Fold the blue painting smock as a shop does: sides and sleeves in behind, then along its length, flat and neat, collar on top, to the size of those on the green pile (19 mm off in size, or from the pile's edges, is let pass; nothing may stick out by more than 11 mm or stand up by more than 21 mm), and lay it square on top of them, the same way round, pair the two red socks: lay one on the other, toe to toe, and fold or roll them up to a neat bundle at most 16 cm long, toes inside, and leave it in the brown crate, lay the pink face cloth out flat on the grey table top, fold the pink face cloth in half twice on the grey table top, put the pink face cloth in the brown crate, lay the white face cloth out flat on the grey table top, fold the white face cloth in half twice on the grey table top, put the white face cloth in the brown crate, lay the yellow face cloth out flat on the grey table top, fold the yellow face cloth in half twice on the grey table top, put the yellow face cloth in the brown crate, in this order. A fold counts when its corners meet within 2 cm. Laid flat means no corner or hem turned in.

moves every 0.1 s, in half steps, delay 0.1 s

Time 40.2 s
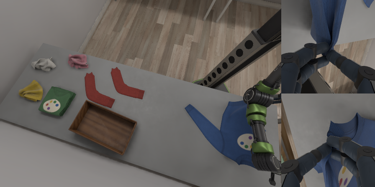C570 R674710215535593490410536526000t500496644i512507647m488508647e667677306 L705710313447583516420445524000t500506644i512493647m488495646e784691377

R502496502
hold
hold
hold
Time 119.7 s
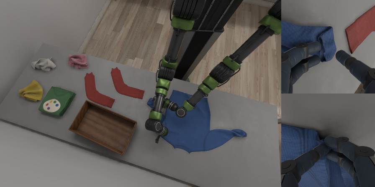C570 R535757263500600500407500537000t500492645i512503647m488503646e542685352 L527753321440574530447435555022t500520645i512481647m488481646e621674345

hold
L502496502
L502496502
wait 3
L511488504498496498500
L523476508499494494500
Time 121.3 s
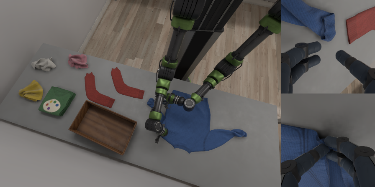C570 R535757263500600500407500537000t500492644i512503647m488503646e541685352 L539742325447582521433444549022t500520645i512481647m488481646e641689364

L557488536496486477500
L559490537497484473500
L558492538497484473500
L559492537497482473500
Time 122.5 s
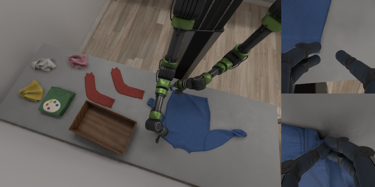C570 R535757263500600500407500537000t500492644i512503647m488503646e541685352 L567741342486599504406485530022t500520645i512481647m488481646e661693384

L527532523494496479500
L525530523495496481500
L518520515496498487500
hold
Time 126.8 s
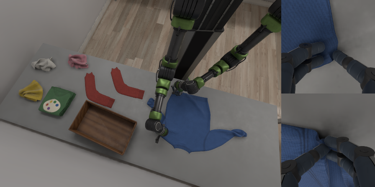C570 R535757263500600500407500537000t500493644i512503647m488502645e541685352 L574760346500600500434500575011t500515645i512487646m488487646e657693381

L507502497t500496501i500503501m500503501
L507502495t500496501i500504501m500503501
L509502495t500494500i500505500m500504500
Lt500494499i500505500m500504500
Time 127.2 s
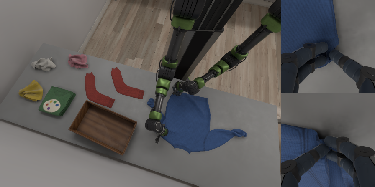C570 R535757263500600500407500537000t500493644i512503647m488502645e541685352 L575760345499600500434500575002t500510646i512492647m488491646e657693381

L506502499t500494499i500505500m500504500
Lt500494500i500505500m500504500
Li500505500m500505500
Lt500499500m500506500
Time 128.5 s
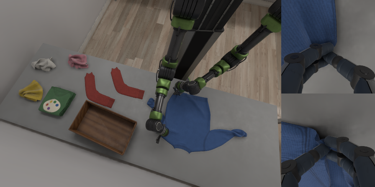C570 R536754263500600500407500536000t500493644i512503647m488502645e542685352 L576758344500600500431500573000t500500644i512500646m488496647e658693382

R523468498500496500500 L506480503501486504500
R527470497 L508484501503486507500
R529470495500496500500 L510486500503486509500
R529470495 L510486500503486509500
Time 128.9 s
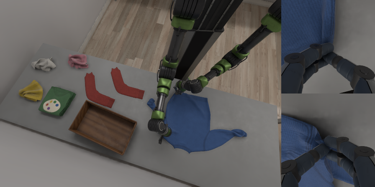C570 R539748262500600500406500534000t500493644i512503647m488502645e543685352 L576755345498600501426498567000t500500644i512500646m488496647e660693383

R530470493500496500500 L510488500503484509500
R530474493 L510488500505486509500
R530480493500496500500 L510490500503488507500
R532486493 L514494498503488505500
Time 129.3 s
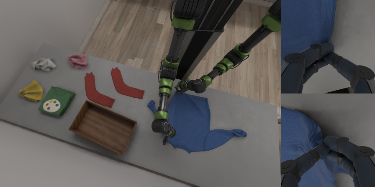C570 R544743261500600500405500532000t500493644i512503647m488502645e544685351 L578752344492600502420492560000t500500644i512500646m488496647e664693386

R532490491 L514494498503488505500
R534490492500498500500 L513494498503488507500
R532488491 L513494498501490506500
R532488491498498500500 L514494498501490504500
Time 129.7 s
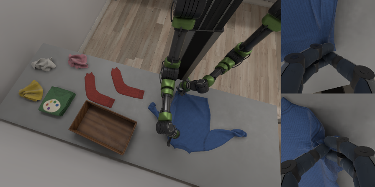C570 R550741259500600500405500530000t500493644i512503647m488502645e546685350 L580751344488599504416488553000t500500644i512500646m488496647e667693388

R532488491498498500500 L513494498503490505500
R532490493 L512494500503488505500
R532490493500498500500 L513494498503488505500
R525492494 L510494500501492504500
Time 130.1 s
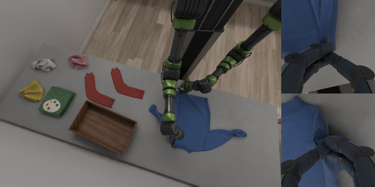C570 R556739258500600500404500529000t500493644i512503647m488502645e548684349 L582750343485599505413485548000t500500644i512500646m488497647e669693391

R514494498500498500500
L504500503
hold
hold
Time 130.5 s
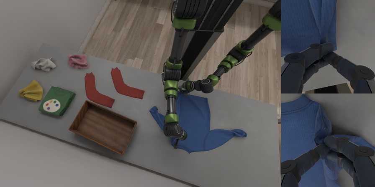C570 R559739257500600500404500528000t500493644i512503647m488502645e549684348 L583750343483598505412483544000t500500644i512500646m488497647e670693392

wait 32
R511502498 L506500499502496502500
R521508494 L513500498504492503500
R530512493 L517502497503488505500
R532512493 L517502497503488505500
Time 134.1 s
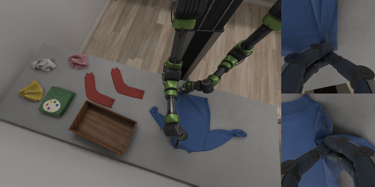C570 R561740256500600500404500528000t500493644i512503647m488502645e550683347 L584750343482598506411481541000t500500644i512500646m488497647e671692394

R532512493 L517502497503488505500
R532512493 L517502497503490505500
R532512491 L515502496503490505500
R532512493 L515502496503490505500
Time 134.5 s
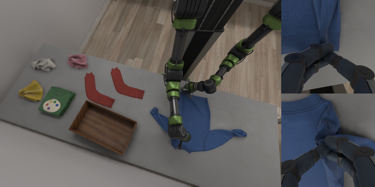C570 R567742254500600500404500528000t500493644i512503647m488502645e551683346 L587750342479597506409478535000t500500644i512500646m488497646e673692397

R530516493 L514504498503488505500
R528520493 L516508499505488505500
R528522493 L514510498505488505500
R527522495 L515510496505488507500
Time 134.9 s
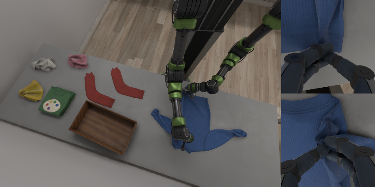C570 R571745253500600500404500528000t500493644i512503647m488502645e553682344 L590751341476597507408474528000t500500644i512500646m488497646e674691399

R525522494 L515512496505486507500
R525522494 L514512498505486505500
R523522496 L513512498505488505500
R519522497 L513510498505488505500
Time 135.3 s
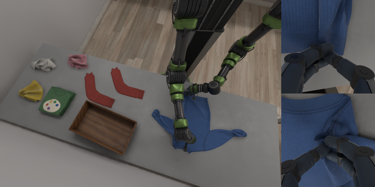C570 R576749252500600500404500528000t500493644i512503647m488502645e555681342 L592753340471595509407470520000t500500644i512500646m488497646e674691401

R513522498 L511512498505486505500
R511520498 L510512500506488503500
R508514499 L508508499504492503500
hold
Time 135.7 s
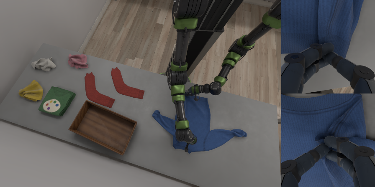C570 R579754251500600500404500528000t500493644i512503647m488502645e556680340 L594756340468594510406467511000t500500644i512500646m488497646e674691403

L500500502500498500500
hold
hold
hold
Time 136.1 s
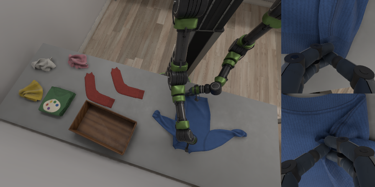C570 R579755251500600500404500528000t500493644i512503647m488502645e556679340 L594756340467594510406466509000t500500644i512500646m488498646e675690404

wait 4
R495496503 L504498501
R489494504 L508498499
R485492506 L511496498
R483490505 L511496498
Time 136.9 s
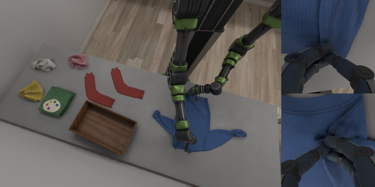C570 R578754251500600500404500528000t500493644i512503647m488502645e556679340 L595756339467594510406466509000t500500644i512500646m488498646e674690404

R483492507 L511496498
R483492505 L511498498
R485498506 L511500498
R487504504 L513502498
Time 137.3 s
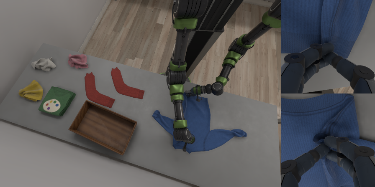C570 R575753252500600500404500528000t500493644i512503647m488502645e554680341 L597755339467594510406466509000t500500644i512500646m488498646e674690405

R487508504 L513504498
R487508502 L513504498
hold
R496502501
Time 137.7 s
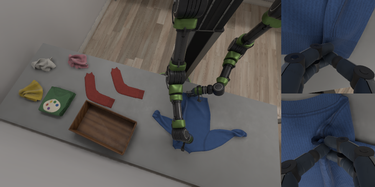C570 R573754252500600500404500528000t500493644i512503647m488502645e553680341 L599756338467594510406466509000t500500644i512500646m488498646e673690406

hold
hold
L500500502
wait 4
R504498501t500524486
R508498499t500518490i500486492m500489494 L502498500t500485490i500512492m500513492
R510498500t500501498i500502498m500505499 Lt500503498i500496498m500497498
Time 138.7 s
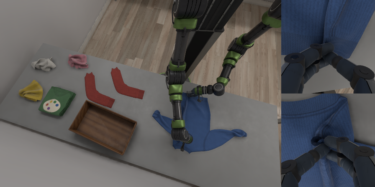C570 R573755252500600500404500528000t500493644i512503647m488502645e553680341 L599756338467594510406466509000t500500644i512500646m488498646e673690406

R510498500t500486501i500513499m500518501 L504498501t500516501i500483500m500486500
R510498500t500482501i500519500m500520501 Lt500517501i500485500m500485500
R510498500t500481502i500520501m500519502 Lt500519503i500483502m500485502
R510500500t500491501i500512501m500509501 L502498502
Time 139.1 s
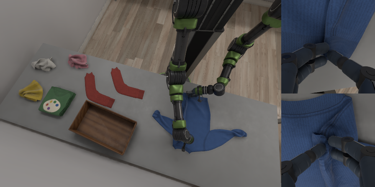C570 R575754251500600500404500528013t500484645i512512646m488515646e554680341 L600756338467594510406466509005t500511644i512489645m488488645e673690406

R510500500t500498500i500504500m500503500 Li500494501m500495501
R510498500 L504498501
R510498500i500499500
R511498498t500501500
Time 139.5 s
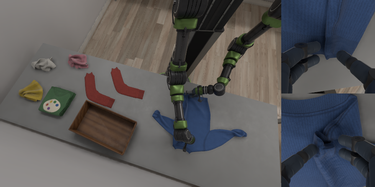C570 R577755251500600500404500528031t500475645i512524646m488523647e555680340 L600756338467594510406466509025t500522646i512480647m488480647e673690406

R511498498 L502498500
hold
hold
hold
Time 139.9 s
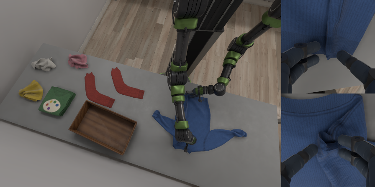C570 R578755250500600500404500528030t500476645i512523647m488523646e555679340 L601756338467594510406466509025t500522646i512480647m488479647e673690406

R502484502 L504486503
R502472500 L506474503
R502462500 L508466503
R500460500 L508466503
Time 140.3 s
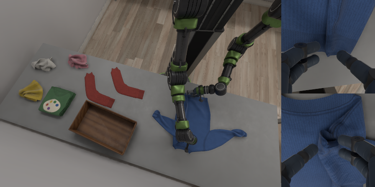C570 R579752250500600500404500528030t500476645i512523647m488523646e555679340 L601753338467594509406466509025t500522646i512480647m488479647e673690407

R500460500 L508464503
R500460502 L510464500
R490464510498502500500 L529462485498498502500
R478468523496504499500 L549460466494496501500
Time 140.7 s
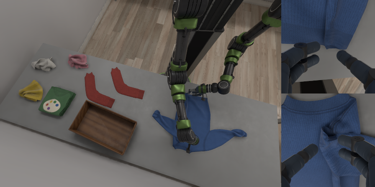C570 R579745250500600500404500528030t500476645i512523647m488523646e555680341 L603747338467594509406466509025t500522646i512480647m488479647e673689409

R469470529494504499500 L562458456492494501500
R466470533492504499500 L565458452492494501500
R466470533492504501500 L565458450492494501500
R466472533492504501500 L565458450492494501500
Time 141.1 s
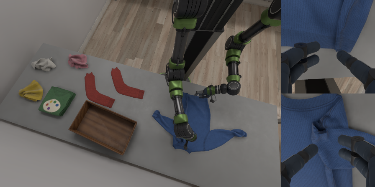C570 R573739255501600495405502531030t500476645i512523647m488523646e554684348 L614739330466594504406465507025t500522646i512480647m488479647e669689411

R466472531494504501500 L567458451492494501500
R468472531494504499500 L567458451492494501500
R466472533494506499500 L567458451492494501500
R466472533492506499500 L567458451492494501500
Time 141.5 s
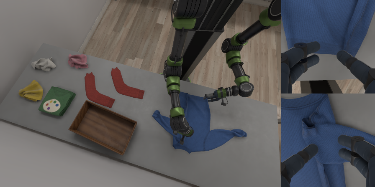C570 R567734260501600491406504533030t500476645i512523647m488523646e552687356 L626732320464593498407465506025t500522646i512480647m488479647e663690408

R466472533492504499500 L567458451492494501500
R466474533494504501500 L568460449492494501500
R466484535496504501500 L570474445492494501500
R463496538498504502500 L571490439494496501500
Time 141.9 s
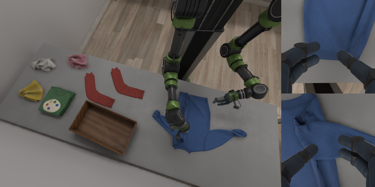C570 R561730265501599486407506536030t500476645i512523647m488523646e550690364 L638725311463593492407464504025t500522646i512480647m488479647e660692400

R462504542500504500500 L574500436494496499500
R460506542500504500500 L574502434494496499500
R462508544502504500500 L574504436494494499500
R462506544500504500500 L574504436494494499500
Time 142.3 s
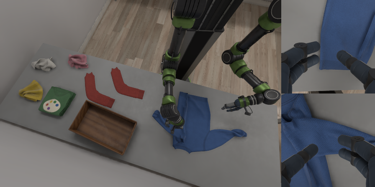C570 R554730272500599486408506538030t500476645i512523647m488523646e549691371 L652724299463592487407463503025t500522646i512480647m488479647e661693388

R462508544500504502500 L574502436496494499500
R460506542500504502500 L574502434494494499500
R460508542502504502500 L574502434
R460508542502504500500 L574502436494496499500
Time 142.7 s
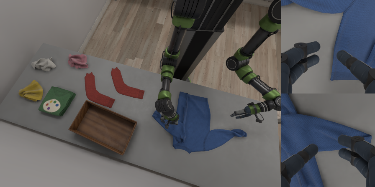C570 R547732280499599486409505540030t500476645i512523647m488523646e549693377 L665725287463592483407463501025t500522646i512480647m488479647e666693376

R460508542500504500500 L574502436494496499500
R460506542500504500500 L574502436494494499500
R462506544500504502500 L574502434494494499500
R465506541500504502500 L571502439494494499500
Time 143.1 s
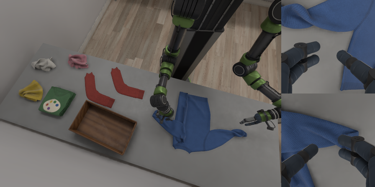C570 R539733288499599486410505543030t500476645i512523647m488523646e550693384 L680726274464591479407463499025t500522646i512480647m488479647e675689361

R475504528 L550500458
hold
R495500505
hold
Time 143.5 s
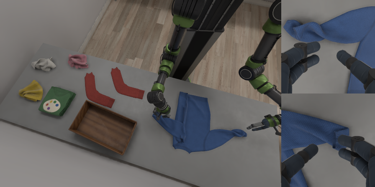C570 R536734291498599486410505544030t500476645i512523647m488523646e551693387 L687726268464591477407463498025t500522646i512480647m488479647e679687356

hold
hold
hold
L498500502
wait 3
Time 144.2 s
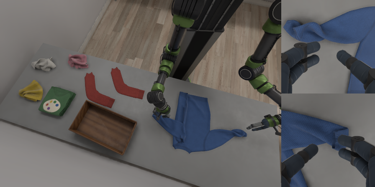C570 R536734291498599486410505544030t500476645i512523647m488523646e551693387 L687726268465591477407463498025t500522646i512480647m488479647e679687356

L498498502
R498498502
R495498503 L494498501 B500501501
R491498505500502500500 L492498501 B500503501
R487500506 L487498502 B500505501
R485500506 L486498502 B501505502
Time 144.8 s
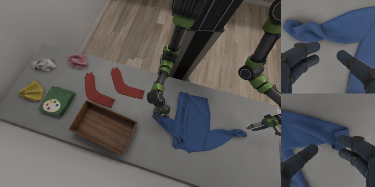C570 R535734291498599486410505544030t500476645i512523647m488523646e552693387 L686726268465591477407463498025t500522646i512480647m488479647e679687356

R483498507 L482500501 B501506502
R479498506 L478500500500502500500 B501507502
R474500508500502500500 L471500501 B500509503
R470500509 L469498501 B500510504
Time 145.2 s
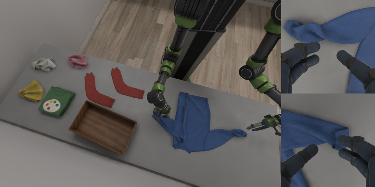C570 R536734291498599486410505544030t500476645i512523647m488523646e554693386 L687726268465591477407463498025t500522646i512480647m488479647e681688357

R470498511500502500500 L467498502498502500500 B501510503
R468498511 L465498500 B501511503
R464500510500502500500 L462500499500502500500 B501512504
R459500511 L460498499 B501513505
